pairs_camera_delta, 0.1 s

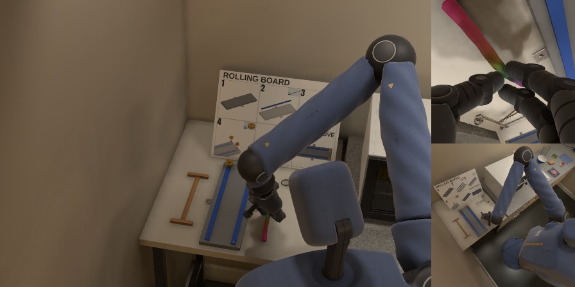R 164 203 2072, 16 39 91, -67 -63 39, 0, tips 0 -10 177, 15 11 179, -15 5 178. Base. Camera 1527, 0 -78 -63

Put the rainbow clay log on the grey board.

position x=-16 y=-24 z=-11 rotation rx=+0.0 ry=-1.3 rz=-1.0 grip=+1 thumb thumb_x=+0 thumb_y=+4 thumb_z=-1 index index_x=+0 index_y=-5 index_z=-2 middle middle_x=+0 middle_y=-1 middle_z=-1 | base forward=+0 left=+0 turn_left=+0.0
